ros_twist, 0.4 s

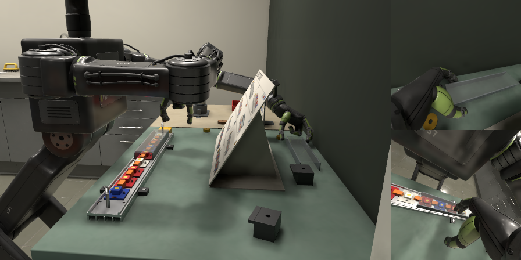R 279 93 124, 1 0 -100, -94 34 -1, 71, tips 15 4 124, 24 90 126, 7 90 125, -10 40 66, -21 39 59. L 675 232 29, -5 -66 -75, -100 0 6, 72, tips 15 -4 124, 23 -90 126, 6 -90 125, -10 -40 66, -22 -39 60. Base. Camera 457 -873 368, -12 95 -28, 99 12 0

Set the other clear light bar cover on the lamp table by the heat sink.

right_twist: {linear: {x: 0.000, y: 0.000, z: 0.000}, angular: {x: 0.00, y: 0.00, z: 0.00}}
right_gripper: {position: 0.071}
right_thumb: {thumb_x: 0.000, thumb_y: 0.000, thumb_z: 0.000}
right_index: {index_x: 0.000, index_y: 0.000, index_z: 0.000}
right_middle: {middle_x: 0.000, middle_y: 0.000, middle_z: 0.000}
right_ring: {ring_x: 0.000, ring_y: 0.000, ring_z: 0.000}
right_little: {little_x: 0.000, little_y: 0.000, little_z: 0.000}
left_twist: {linear: {x: 0.000, y: 0.000, z: -0.008}, angular: {x: 0.00, y: 0.00, z: 0.00}}
left_gripper: {position: 0.065}
left_thumb: {thumb_x: 0.000, thumb_y: -0.015, thumb_z: 0.000}
left_index: {index_x: 0.000, index_y: 0.008, index_z: -0.002}
left_middle: {middle_x: 0.000, middle_y: 0.013, middle_z: 0.000}
left_ring: {ring_x: 0.000, ring_y: 0.000, ring_z: 0.000}
left_little: {little_x: 0.000, little_y: 0.000, little_z: 0.000}
cmd_vel: {linear: {x: 0.000, y: 0.000}, angular: {z: 0.000}}
